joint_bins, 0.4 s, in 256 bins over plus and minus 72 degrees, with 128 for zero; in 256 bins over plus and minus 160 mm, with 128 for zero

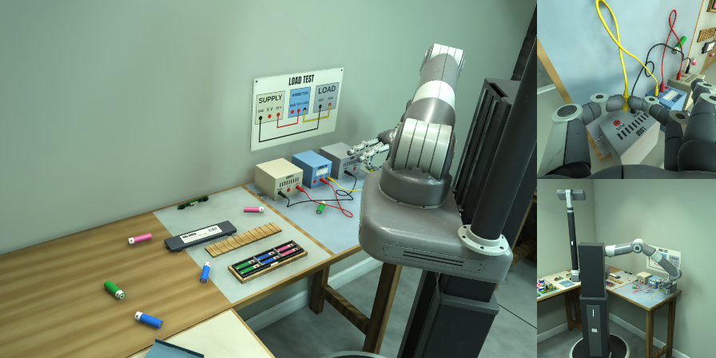R joints 100 68 7 64 -8 94 -173, 121 -578 65, 49 40 -78, 60 49 63, 4, tips 0 -16 158, 30 109 168, 0 11 161, -30 110 168. Torso joints 835. Base. Camera 217 895 753, 17 -87 -47, -97 -23 6

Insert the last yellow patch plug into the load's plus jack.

135 150 164 96 77 150 127 0 128 128 128 128 128 128 128 128 128 128 128 128 129 128 128 128
